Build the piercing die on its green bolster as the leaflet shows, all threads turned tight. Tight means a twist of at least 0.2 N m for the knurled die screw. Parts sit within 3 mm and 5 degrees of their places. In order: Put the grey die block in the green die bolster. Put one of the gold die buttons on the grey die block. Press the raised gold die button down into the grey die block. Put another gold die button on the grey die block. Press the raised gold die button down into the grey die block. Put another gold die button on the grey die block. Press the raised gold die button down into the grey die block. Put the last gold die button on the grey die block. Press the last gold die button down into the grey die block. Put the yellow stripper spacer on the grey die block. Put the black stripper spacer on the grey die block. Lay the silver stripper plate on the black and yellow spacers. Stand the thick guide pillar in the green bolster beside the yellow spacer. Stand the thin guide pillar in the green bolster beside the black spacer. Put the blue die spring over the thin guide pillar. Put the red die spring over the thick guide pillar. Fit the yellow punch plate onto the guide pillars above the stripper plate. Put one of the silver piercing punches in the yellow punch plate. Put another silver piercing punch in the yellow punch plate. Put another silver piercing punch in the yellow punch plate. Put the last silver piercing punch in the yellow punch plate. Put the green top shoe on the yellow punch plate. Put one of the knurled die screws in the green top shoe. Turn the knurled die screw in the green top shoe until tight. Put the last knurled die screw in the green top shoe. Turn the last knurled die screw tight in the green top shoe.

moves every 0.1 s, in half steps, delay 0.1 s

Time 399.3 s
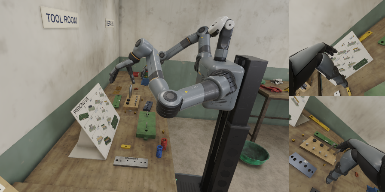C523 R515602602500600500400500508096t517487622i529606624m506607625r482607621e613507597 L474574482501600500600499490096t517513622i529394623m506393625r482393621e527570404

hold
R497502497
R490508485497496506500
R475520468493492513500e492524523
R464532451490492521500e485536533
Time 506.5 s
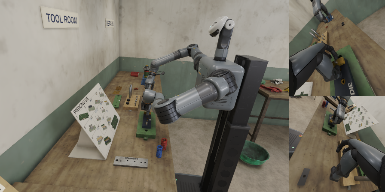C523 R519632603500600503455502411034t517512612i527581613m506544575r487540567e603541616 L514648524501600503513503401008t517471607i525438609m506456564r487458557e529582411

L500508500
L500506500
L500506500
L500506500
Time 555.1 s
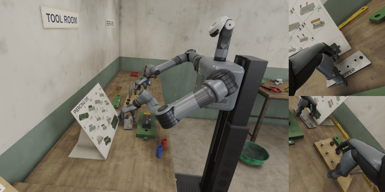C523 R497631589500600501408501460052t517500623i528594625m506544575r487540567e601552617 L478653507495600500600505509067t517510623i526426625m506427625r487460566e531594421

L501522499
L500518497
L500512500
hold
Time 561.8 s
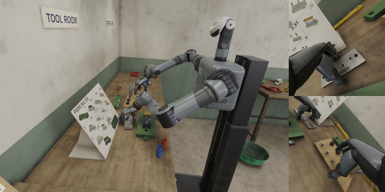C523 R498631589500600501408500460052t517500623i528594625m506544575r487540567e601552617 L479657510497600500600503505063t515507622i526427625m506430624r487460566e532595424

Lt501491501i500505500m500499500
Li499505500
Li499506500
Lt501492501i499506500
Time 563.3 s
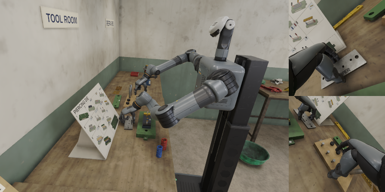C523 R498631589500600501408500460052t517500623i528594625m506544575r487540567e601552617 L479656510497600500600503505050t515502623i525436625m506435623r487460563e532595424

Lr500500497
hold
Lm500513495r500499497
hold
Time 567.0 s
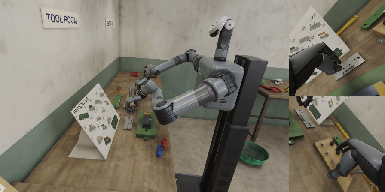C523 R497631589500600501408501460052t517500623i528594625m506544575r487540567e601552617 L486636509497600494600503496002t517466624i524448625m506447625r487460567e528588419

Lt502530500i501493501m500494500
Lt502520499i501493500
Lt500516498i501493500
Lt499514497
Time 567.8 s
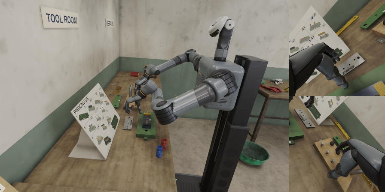C523 R497631589500600501408501460052t517500623i528594625m506544575r487540567e601552617 L486636509497600494600503496064t517516621i525436625m506436624r487460567e528588419

L494504500
L487508499501500501500
L477516498506498503500
L469526498507498504500
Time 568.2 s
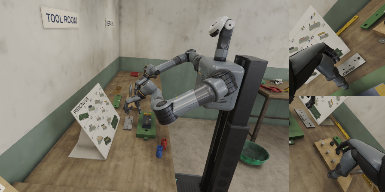C523 R497631589500600501408501460052t517500623i528594625m506544575r487540567e601552617 L485637509496600495600503496065t517517620i525436625m506436624r487460567e528588419

L465530499506498503500
L467532499506498503500
L479536499
L490540499503500503500
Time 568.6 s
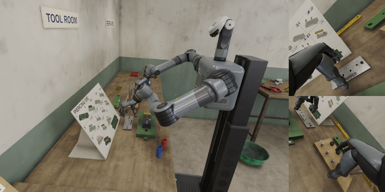C523 R497631589500600501408501460052t517500623i528594625m506544575r487540567e601552617 L477644508494600499600506498065t517517620i525436625m506436624r487460567e529590420

L496534501
L500526500e501504504
L500512500
hold
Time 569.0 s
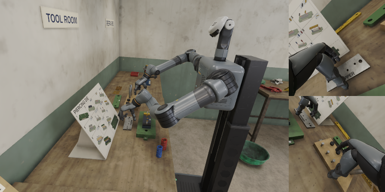C523 R497631589500600501408501460052t517500623i528594625m506544575r487540567e601552617 L477651509493600500600507498065t517517620i525436625m506436624r487460567e531592420

hold
L501500499
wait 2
L500502500
L500508500
L500516500499498499500
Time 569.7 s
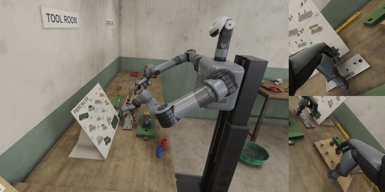C523 R497631589500600501408501460052t517500623i528594625m506544575r487540567e601552617 L476651509493600500600507498065t517517620i525436625m506436624r487460567e531592420

L500522500
L500524500
L500524500
L500518500
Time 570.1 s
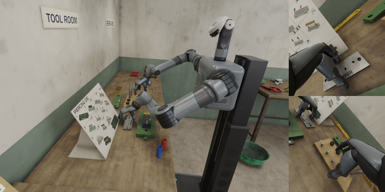C523 R497631589500600501408501460052t517500623i528594625m506544575r487540567e601552617 L476655509494600500600506499065t517517620i525436625m506436624r487460567e531594422

L500512500
Lt500499500i500499500
Li500498500
Lt500496501i500497500
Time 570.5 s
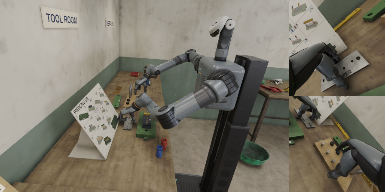C523 R498631589500600501408500460052t517500623i528594625m506544575r487540567e601552617 L476657509493600500600507499065t517518620i525437625m506436624r487460567e532595422

Lt500491503i500496500
Lt500488504i500501500m500502500
Lt500484503i500503500m500505500
L499510499
Li500504500m500505500
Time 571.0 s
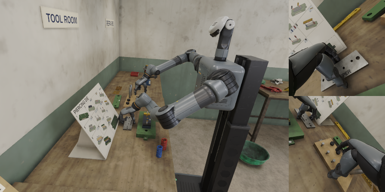C523 R498631589500600501408500460052t517500623i528594625m506544575r487540567e601552617 L477657509494600500600506499061t517514621i525436624m506437624r487460567e532595422

Lt501488502i500503501m500499500
L496514496t500494501i500499500m500502499
Lt501480503i500506498m500508497r500500499
Lt501464501i499512494m500515493r500500497
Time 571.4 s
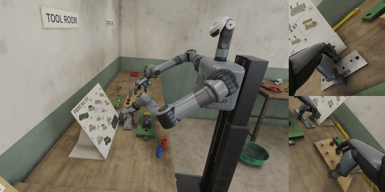C523 R498631589500600501408500460052t517500623i528594625m506544575r487540567e601552617 L477656509495600500600505498053t516508622i525439625m506438625r487460567e532595422

Lt502452499i499517493m500518491
Lt502452498r500500497
Li499514494r500500497
Lt503453498r500500497
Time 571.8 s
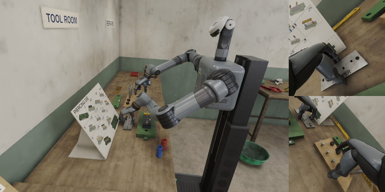C523 R498631589500600501408500460052t517500623i528594625m506544575r487540567e601552617 L477657509496600500600504498050t516507623i525441623m506441624r487460564e532595422

Lr500500497
Lr500500497
hold
Lr500499497
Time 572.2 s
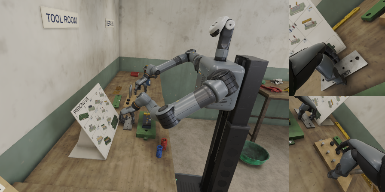C523 R498631589500600501408500460052t517500623i528594625m506544575r487540567e601552617 L477657509496600500600504499050t516507623i525441623m506441624r487460560e532595422

hold
L496512496500500506500
L494506494501500504500r500499499
L496498496504500501500
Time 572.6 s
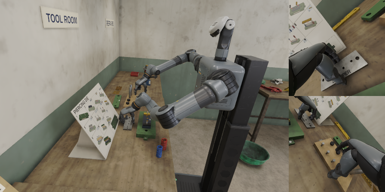C523 R498631589500600501408500460052t517500623i528594625m506544575r487540567e601552617 L477657509496600501600504498050t516507623i525441623m506441624r487459557e532595422

L494486506511500500500
L496474521520500500500
L499468547525502500500e497498506
L501468568525502500500e495500526
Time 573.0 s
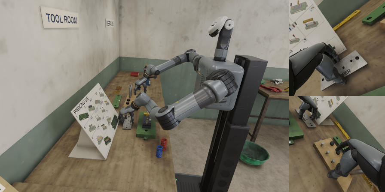C523 R497631589501600501408501460052t517500623i528594625m506544575r487540567e601552617 L476655511498600508600503499050t516505623i525439624m506439625r486458557e532595420

L501474585520502500500e494504550
L501484590513504501500e494504567
L501492588506504500500t504457498i499517493m500519490r500499500e496500574
L500494581e498494576
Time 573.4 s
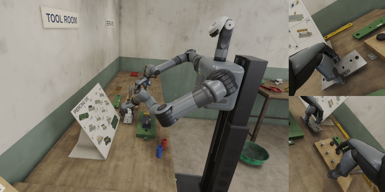C523 R497631589500600501408501460052t517500623i528594625m506544575r487540567e601552617 L476651528498597523600503497050t516505623i525439624m506439625r486458557e531596430

L502498558e500496564
L503500534497500500500e501496542
L502504513494500500500e500496525
L500504503494502500500e500496514
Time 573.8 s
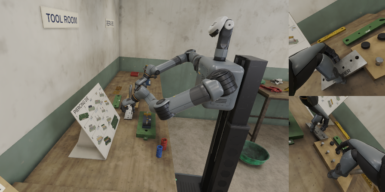C523 R497631589501600500408501460052t517500623i528594625m506544575r487540567e601552617 L476652542498598522600503496050t516505623i525439624m506439625r486457556e531595443

Le499498504
L501498499500500500500
hold
hold
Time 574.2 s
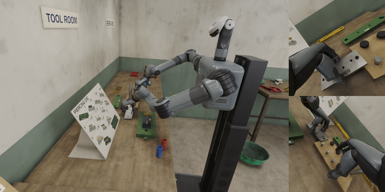C523 R497631589500600501408501460052t517500623i528594625m506544575r487540567e601552617 L476652542498598520600503496050t516505623i525439624m506439625r486457556e531595445

Lt501505500i501493500m500491500
Lt503502501i501490501
Lt504498501i501491500m500492499
L500506500t504503498i501489500m500490500
Lt499508497i501489500m500488501
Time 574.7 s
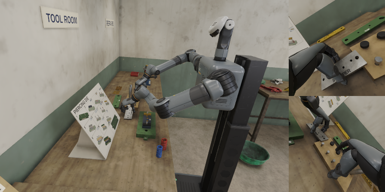C523 R497631589500600501408501460052t517500623i528594625m506544575r487540567e601552617 L476652542498598520600503496060t519507624i526431624m506431624r486457556e531595445

Lt497509496i501487500m500487501
Lt497503500i501486500m500487501
Lt498498501m500491499
Lt500496502
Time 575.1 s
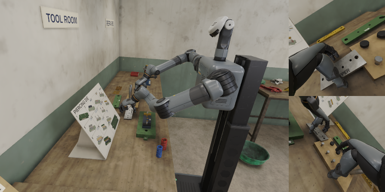C523 R497631589500600501408501460052t517500623i528594625m506544575r487540567e601552617 L476653542498598520600503496081t517515621i527416624m506417625r486457556e531595445

Lt500498501
Lm500499500
Lt500499500
Lt500496501i500501500r500503510
